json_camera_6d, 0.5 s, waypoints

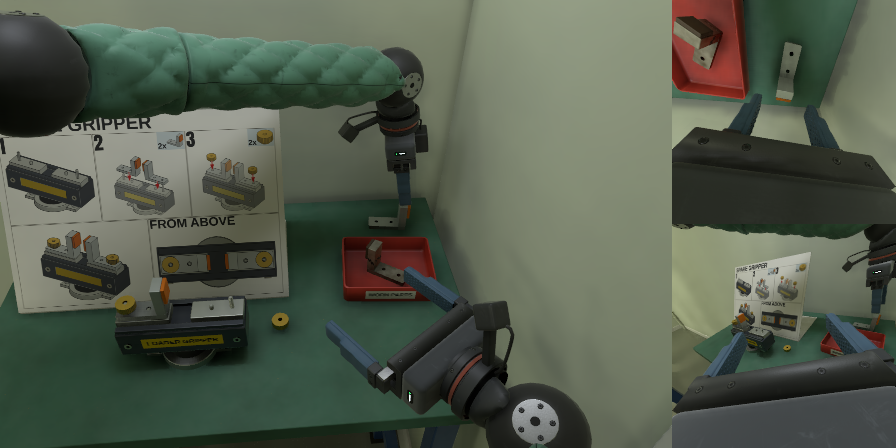R 46 92 598, -64 -46 61, 76 -45 46, 110. L 122 -67 936, 16 75 64, 7 -66 75, 60. Camera 1539, 2 -75 -66
{"right": {"position": [0.046, 0.092, 0.598], "rotation": [-0.063, -0.766, -0.640, 0.765, -0.449, 0.462], "gripper": 0.110}, "left": {"position": [0.122, -0.067, 0.936], "rotation": [-0.985, 0.070, 0.157, 0.073, -0.655, 0.752], "gripper": 0.060}}

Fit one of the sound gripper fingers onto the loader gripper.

{"right": {"position": [0.046, 0.092, 0.598], "rotation": [-0.062, -0.766, -0.640, 0.764, -0.448, 0.463], "gripper": 0.110}, "left": {"position": [0.124, -0.028, 0.971], "rotation": [-0.987, 0.086, 0.133, 0.043, -0.662, 0.748], "gripper": 0.056}}
